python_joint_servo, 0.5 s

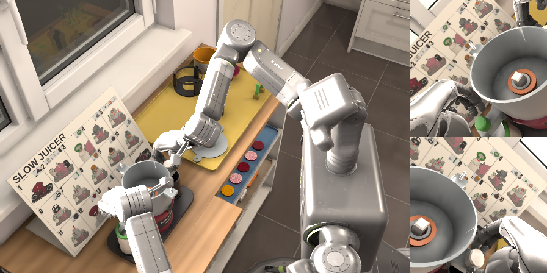R joints 123 32 -108 120 71 -89 110, 467 -118 956, 1 -1 -100, 92 -38 2, 22, tips 15 29 124, 24 66 125, 6 66 125, -10 43 56, -22 42 51. L joints 87 34 -66 97 74 -74 15, 547 68 956, 0 0 -100, -71 70 0, 35, tips 15 -22 124, 24 -72 125, 6 -72 125, -10 -40 66, -21 -39 60. Torso joints 219. Base. Camera 261 667 1957, 8 -67 -74, -99 -13 0
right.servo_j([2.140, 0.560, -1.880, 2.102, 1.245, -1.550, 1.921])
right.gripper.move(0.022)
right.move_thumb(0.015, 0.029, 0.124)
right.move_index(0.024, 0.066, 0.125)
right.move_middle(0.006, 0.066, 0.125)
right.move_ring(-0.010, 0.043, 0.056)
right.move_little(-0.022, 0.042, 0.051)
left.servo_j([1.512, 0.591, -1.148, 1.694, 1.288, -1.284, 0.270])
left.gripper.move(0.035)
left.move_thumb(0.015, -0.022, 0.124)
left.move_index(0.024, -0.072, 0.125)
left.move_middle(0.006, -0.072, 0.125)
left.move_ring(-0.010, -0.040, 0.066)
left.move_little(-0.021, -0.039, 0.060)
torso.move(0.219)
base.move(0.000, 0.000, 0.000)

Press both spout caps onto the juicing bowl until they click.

right.servo_j([2.139, 0.557, -1.879, 2.099, 1.248, -1.555, 1.928])
right.gripper.move(0.006)
right.move_thumb(0.017, 0.049, 0.118)
right.move_index(0.022, 0.057, 0.122)
right.move_middle(0.006, 0.057, 0.122)
right.move_ring(-0.011, 0.042, 0.056)
right.move_little(-0.021, 0.042, 0.051)
left.servo_j([1.511, 0.589, -1.146, 1.684, 1.302, -1.285, 0.255])
left.gripper.move(0.025)
left.move_thumb(0.015, -0.027, 0.124)
left.move_index(0.024, -0.067, 0.125)
left.move_middle(0.006, -0.067, 0.125)
left.move_ring(-0.010, -0.040, 0.067)
left.move_little(-0.021, -0.040, 0.060)
